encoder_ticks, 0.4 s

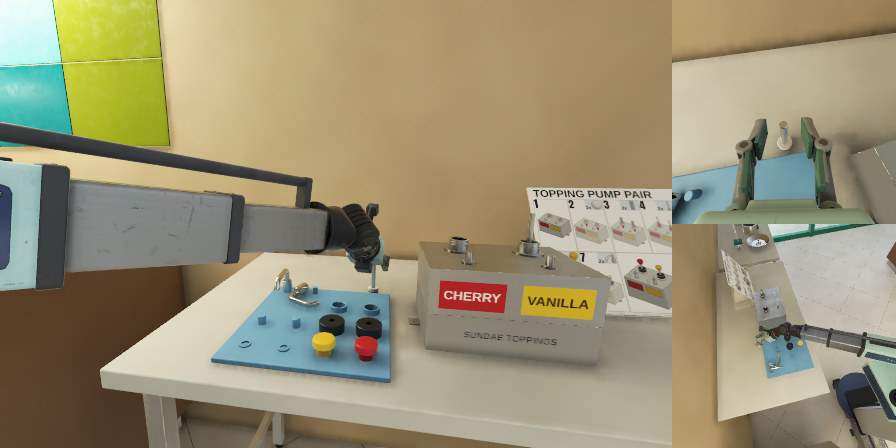R joints -56 81 135 129 40 -33 130, 480 779 859, 13 83 -55, 99 -15 0, 44. Torso joints 612. Base. Camera 507 38 1100, -16 97 -19, 99 16 1
1412,2965,135,129,2506,1669,3528,44,612,0,0,2048

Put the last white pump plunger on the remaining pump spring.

1412,2965,135,129,2506,1670,3528,4,612,0,0,2048
